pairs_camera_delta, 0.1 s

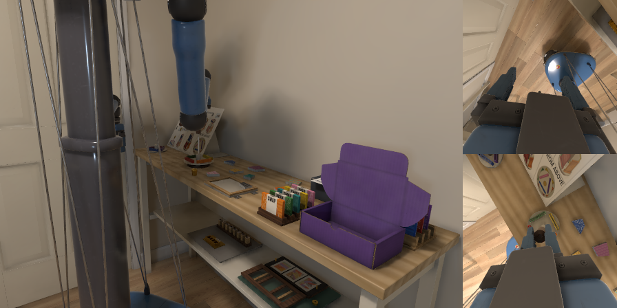R -160 -167 1471, -14 77 62, 96 -5 29, 23. L -568 -28 1484, -2 97 24, 88 13 -46, 94. Base. Camera 1253, 2 -97 -23

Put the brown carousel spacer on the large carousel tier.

R: position x=+0 y=+34 z=+8 rotation rx=+0.1 ry=+0.0 rz=+0.0 grip=-23 | L: position x=+0 y=+0 z=+0 | base forward=+0 left=+0 turn_left=+0.0
